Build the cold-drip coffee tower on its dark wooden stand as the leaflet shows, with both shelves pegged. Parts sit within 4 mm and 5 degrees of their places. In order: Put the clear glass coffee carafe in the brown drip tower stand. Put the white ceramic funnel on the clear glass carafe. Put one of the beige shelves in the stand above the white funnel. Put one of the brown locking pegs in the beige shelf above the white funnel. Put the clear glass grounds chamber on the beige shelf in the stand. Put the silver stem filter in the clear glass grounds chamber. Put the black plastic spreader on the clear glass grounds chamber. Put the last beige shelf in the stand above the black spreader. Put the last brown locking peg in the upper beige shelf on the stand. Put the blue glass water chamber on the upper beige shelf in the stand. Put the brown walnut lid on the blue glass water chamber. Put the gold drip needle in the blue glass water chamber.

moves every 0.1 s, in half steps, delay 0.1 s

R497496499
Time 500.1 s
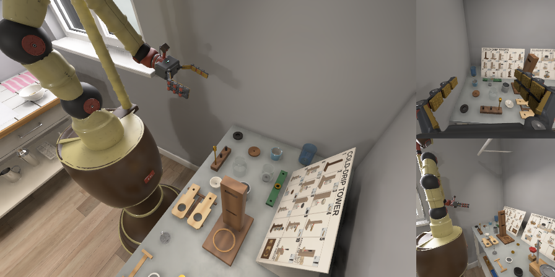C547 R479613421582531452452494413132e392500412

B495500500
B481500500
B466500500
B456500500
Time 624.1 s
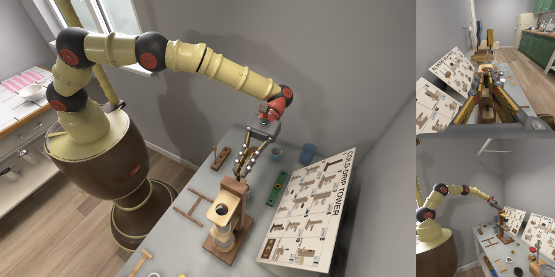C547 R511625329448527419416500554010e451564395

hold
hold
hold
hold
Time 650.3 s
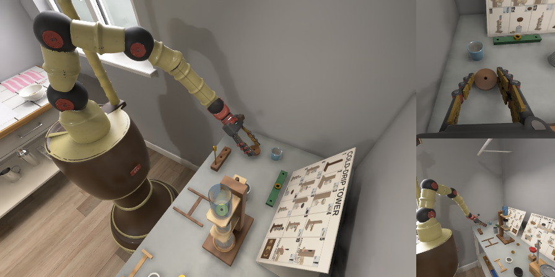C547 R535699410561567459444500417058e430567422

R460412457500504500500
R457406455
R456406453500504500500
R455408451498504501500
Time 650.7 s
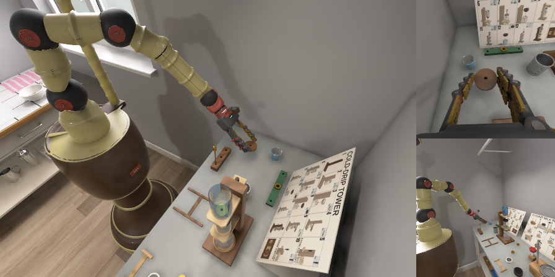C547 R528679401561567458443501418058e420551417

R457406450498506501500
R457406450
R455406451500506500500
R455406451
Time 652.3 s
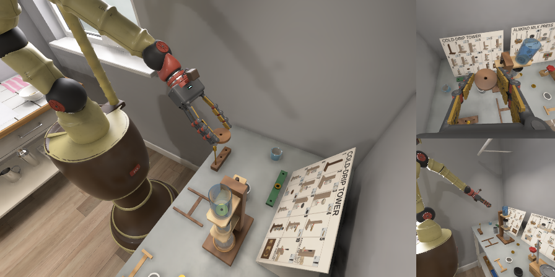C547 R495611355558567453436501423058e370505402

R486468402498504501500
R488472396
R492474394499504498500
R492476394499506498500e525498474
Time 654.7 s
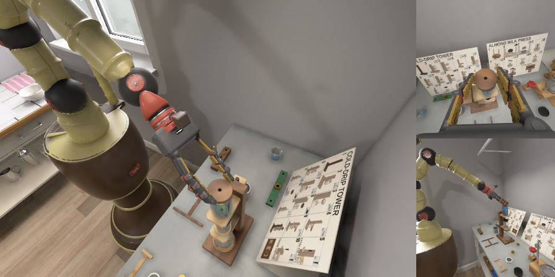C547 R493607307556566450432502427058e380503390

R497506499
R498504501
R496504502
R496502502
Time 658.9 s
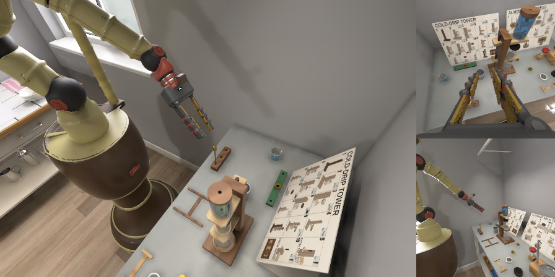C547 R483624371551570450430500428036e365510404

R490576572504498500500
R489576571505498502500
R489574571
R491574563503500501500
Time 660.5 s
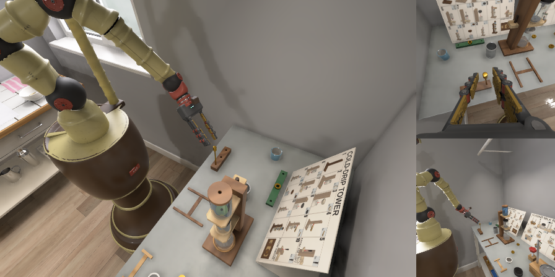C547 R485664396547572450430497429036e391529414

R511526481
R504514487
R501504493
hold
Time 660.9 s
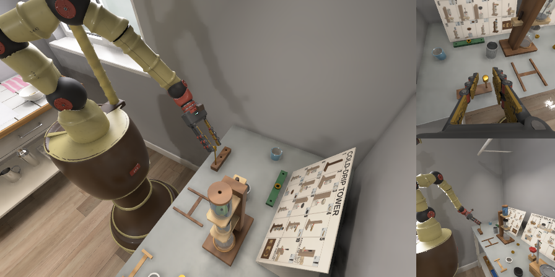C547 R488669392547572449430496429036e397533414

hold
hold
R497496499500500500474
hold
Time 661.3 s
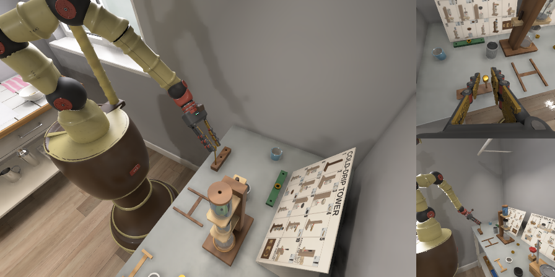C547 R488669392547572449430496429024e397534413

hold
hold
hold
hold
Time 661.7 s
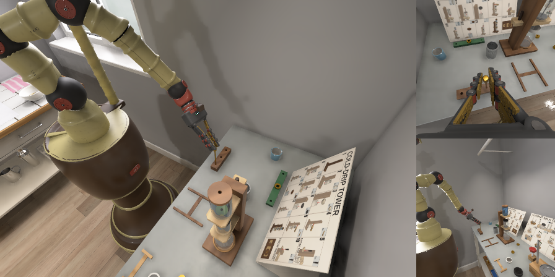C547 R488669392547572449430496429015e397534413

hold
hold
hold
R498476501e488496499
R498454501
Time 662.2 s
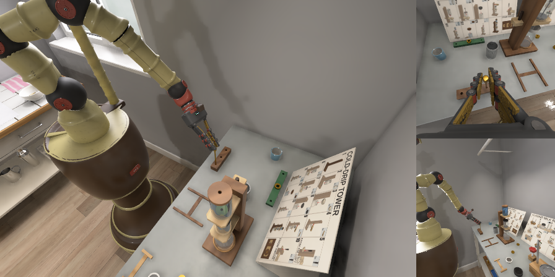C547 R488669392547572449430495429015e397534413

R496438496
R495432487502502499500
R494420470
R490406454500504500500
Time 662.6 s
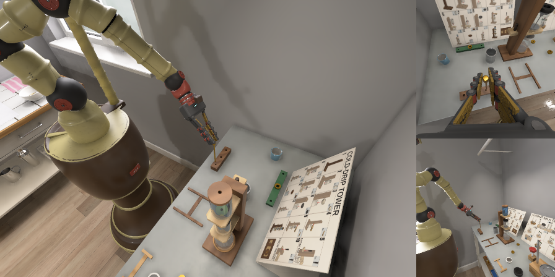C547 R488657391548572450430497429015e390527412

R485400445502506499500
R487400444502506499500
R487400444500506500500
R488398445
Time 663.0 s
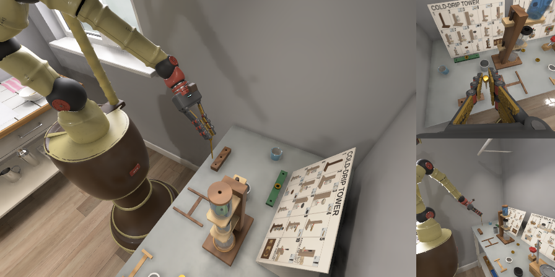C547 R486636380547573450428498430015e378516407

R488400445500504500500
R487398444502506499500
R488398441
R489400438500506500500
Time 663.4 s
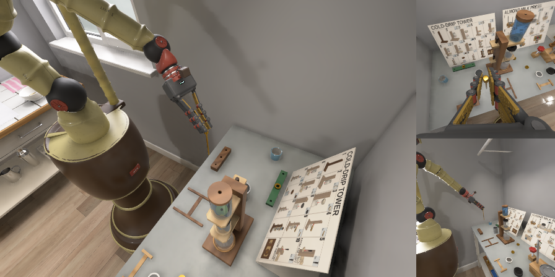C547 R484615368546573449426499432015e367507404

R492406435500506500500
R497410432
R502416428501504497500
R502420425501506497500
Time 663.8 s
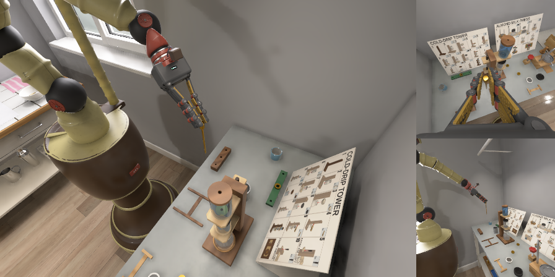C547 R483599356545574449425500434015e359501404

R506426423
R509432419500504500500
R513438415500504500500
R515444410499504498500
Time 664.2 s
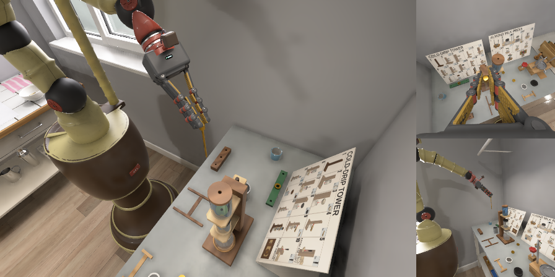C547 R486582338543574449423501437015e360497404

R516446407499504498500
R518444406499504498500
R517448409499504498500
R516460416499504498500
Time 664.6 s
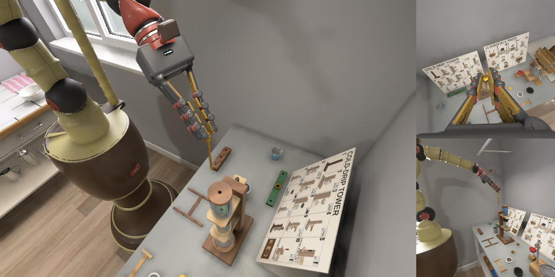C547 R490571318542574448421502438015e368496400

R514488439
R512512465
R504516487
hold
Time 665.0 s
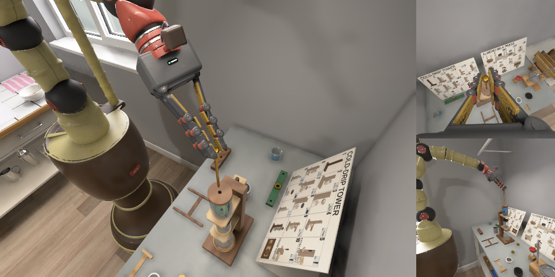C547 R494570306542574448420502440015e375496395

hold
hold
hold
R499500498
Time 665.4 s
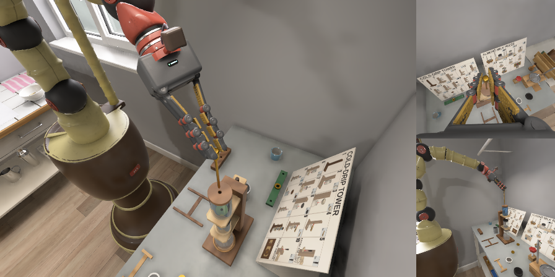C547 R493570307542574447420502440015e375496395

hold
R497498499
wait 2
R496498500
R495502498
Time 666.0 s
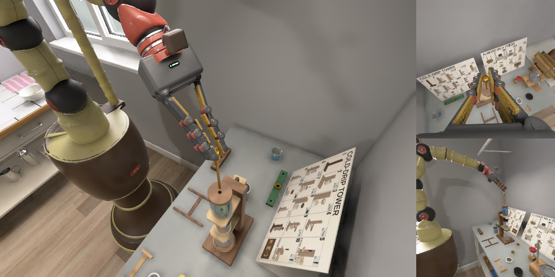C547 R494571306542574447420502440015e376496394

R496504497
R496504497
R496504500
R496506500
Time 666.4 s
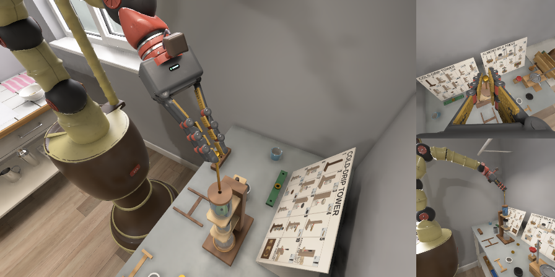C547 R494572306542574447420502440015e376497394

R496506500
R497506499
R497504499
R497504499
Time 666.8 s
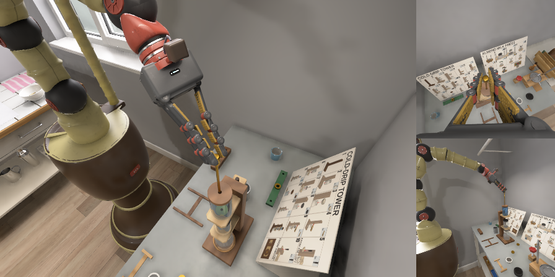C547 R494574306542574447420502440015e376497394

R496502500
R496500500
hold
hold
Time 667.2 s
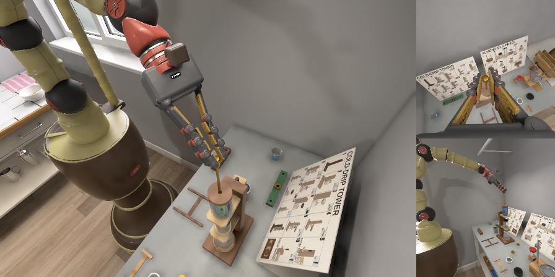C547 R494575306542574447420502440015e376497394

hold
hold
R496494500
hold
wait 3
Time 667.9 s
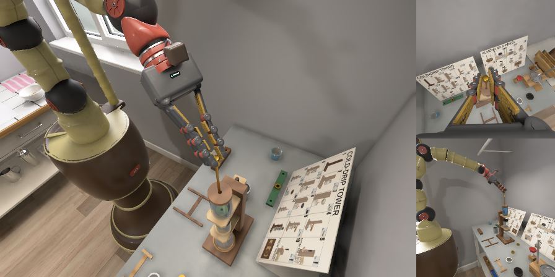C547 R493575306542574447420502440015e376497394

R497502499
R497506499
R497510499
R497512499
R498528501
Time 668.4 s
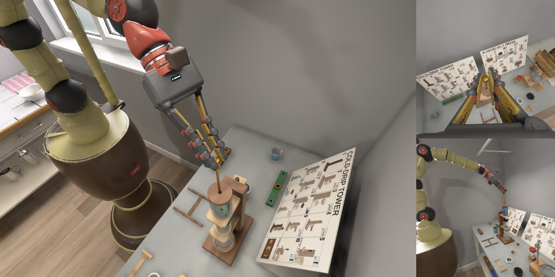C547 R494577306542574447420502440015e377497394

R496546502
R496556502
R498554501
R498554501
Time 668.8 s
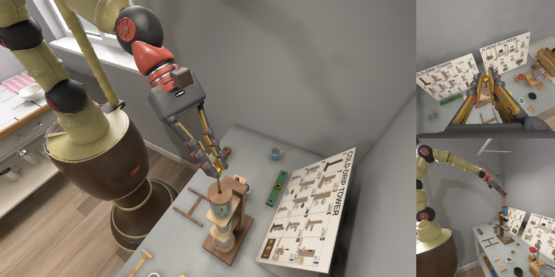C547 R494586306542574447420502440015e379499392

R496552500
R496540500
R496528502
R498520501
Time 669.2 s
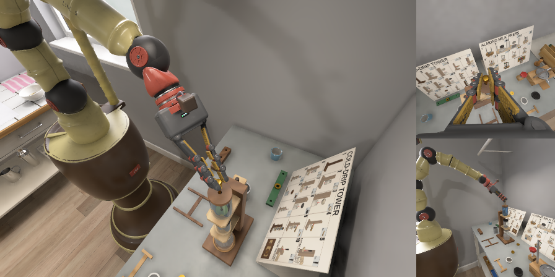C547 R494597306542574447420502440015e382501391

R497518499
R497516499
R496514500
R496512502
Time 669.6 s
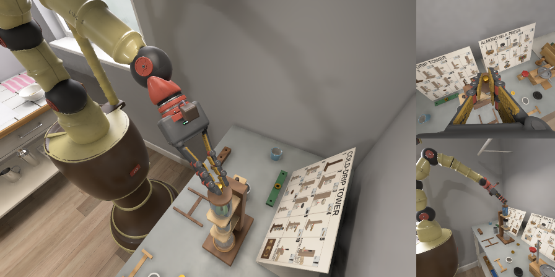C547 R494602307542574447420502440015e384503390

R497508499
R497504499
hold
hold
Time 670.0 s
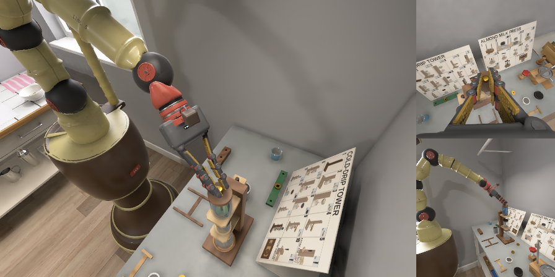C547 R494605307542574448420503440015e384503389

hold
R497496499500500500515
R497496499500500500511
hold
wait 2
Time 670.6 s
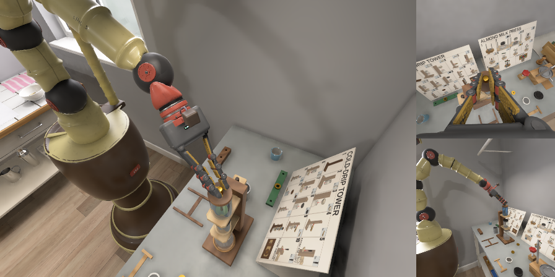C547 R494605307542574448420502440018e384503389

hold
hold
hold
R492484506
R485464514e482496513
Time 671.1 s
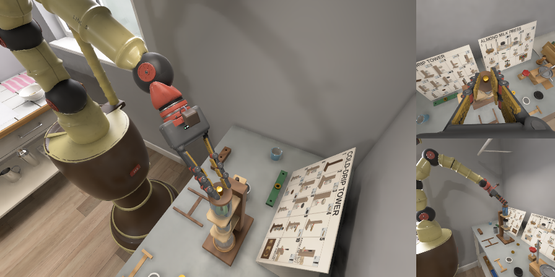C547 R494605307542574448420502440026e384503389

R474450529500500500534
R462458544
R454466555498500501500
R447476563499500503500
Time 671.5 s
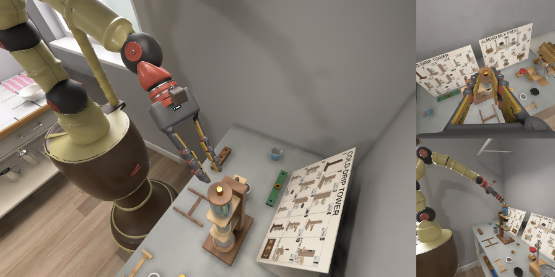C547 R488596314542574447420502440028e376501395

R446480565
R445480564
R445482564502500499500
R447482563
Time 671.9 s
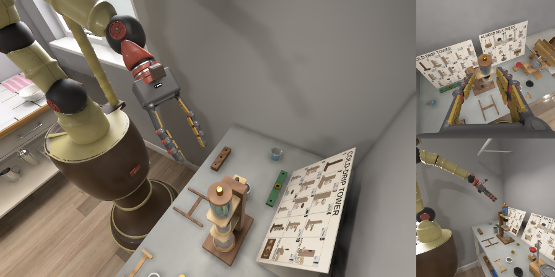C547 R477592328542573447420501440060e362499403

R459486548
R480492522503500501500
R495500503
hold
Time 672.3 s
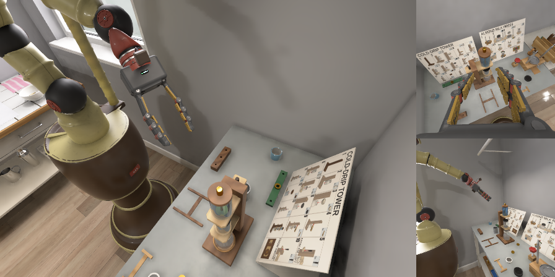C547 R470589336542573447420502440060e351499407

hold
hold
hold
hold
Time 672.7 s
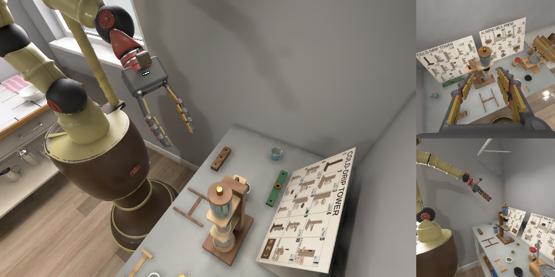C547 R471590336542574447420502440060e351499407

hold
hold
hold
hold
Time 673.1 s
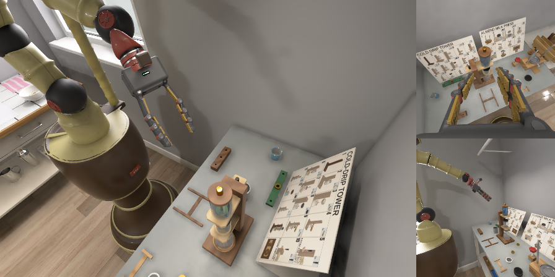C547 R471590336542574447420502440060e351499407

hold
hold
hold
hold
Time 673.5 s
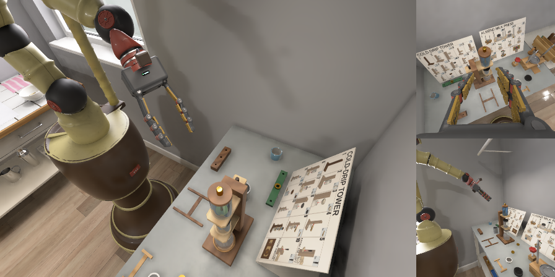C547 R471590336542574447420502440060e351499407

hold
hold
hold
hold
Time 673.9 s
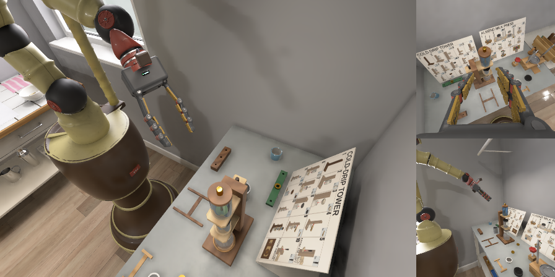C547 R471590336542574447420502440060e351499407

done
